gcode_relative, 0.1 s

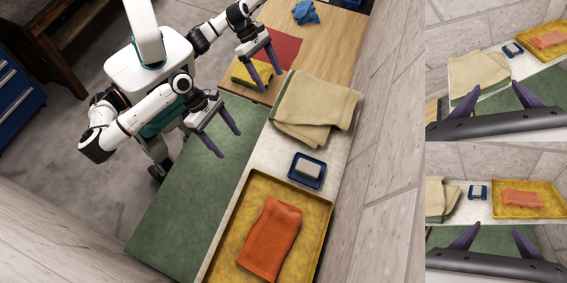R 510 -39 507, 65 12 -75, 19 -98 0, 90. L 434 259 509, 71 3 -71, 4 -100 0, 90. Base. Camera 753 -332 1298, -32 30 -90, 69 72 -1

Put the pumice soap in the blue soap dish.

M2
